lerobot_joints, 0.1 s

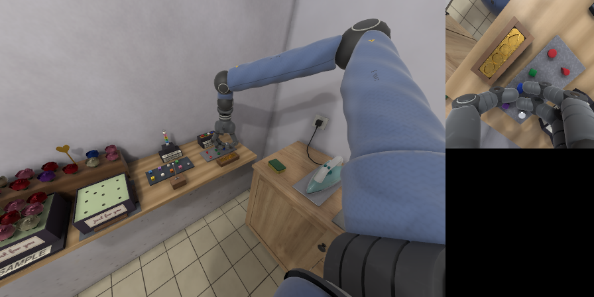R joints 123 44 -128 106 -70 18 97, 756 -330 34, 1 1 -100, 64 77 1, 0, tips 0 -14 159, 15 14 161, -15 4 158. Torso joints 620. Camera 137 -42 531, 74 -33 -59, -41 -91 0
{"j1.pos": 123.1, "j2.pos": 44.0, "j3.pos": -128.4, "j4.pos": 105.9, "j5.pos": -69.6, "j6.pos": 18.0, "j7.pos": 97.0, "grip.pos": 0, "thumb_x.pos": 0.0, "thumb_y.pos": -13.8, "thumb_z.pos": 158.6, "index_x.pos": 15.2, "index_y.pos": 14.0, "index_z.pos": 160.6, "middle_x.pos": -15.2, "middle_y.pos": 4.4, "middle_z.pos": 157.9, "t1.pos": 620.4}

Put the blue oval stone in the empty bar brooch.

{"j1.pos": 125.2, "j2.pos": 45.4, "j3.pos": -127.2, "j4.pos": 107.2, "j5.pos": -72.4, "j6.pos": 19.7, "j7.pos": 107.1, "grip.pos": 0, "thumb_x.pos": 0.0, "thumb_y.pos": -9.0, "thumb_z.pos": 155.8, "index_x.pos": 15.2, "index_y.pos": 8.6, "index_z.pos": 157.6, "middle_x.pos": -15.2, "middle_y.pos": 4.8, "middle_z.pos": 157.8, "t1.pos": 619.4}
